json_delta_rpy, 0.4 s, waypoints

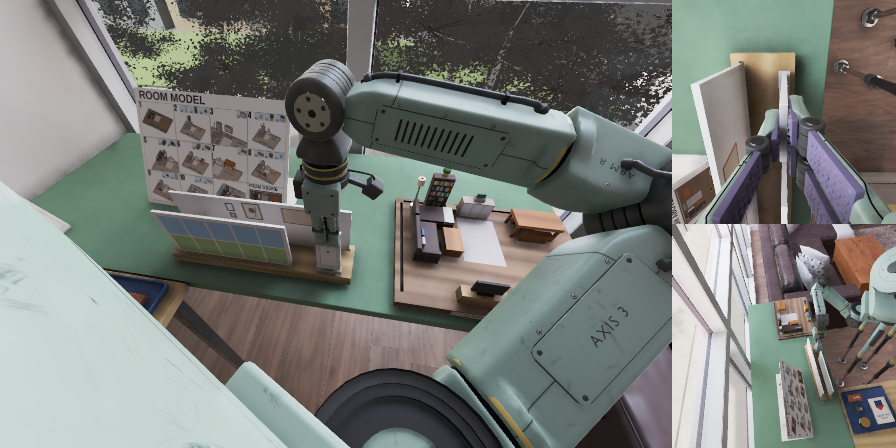R 464 225 146, 0 0 -100, -91 -42 0, 5. Base. Head 34 48. Camera 221 44 514, 55 37 -74, 56 -83 0

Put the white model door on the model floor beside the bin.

{"arm": {"position": {"x": 6.6, "y": -17.9, "z": 53.6}, "grip": 0.00}, "head": {"pan": -0.2, "tilt": 0.0}}
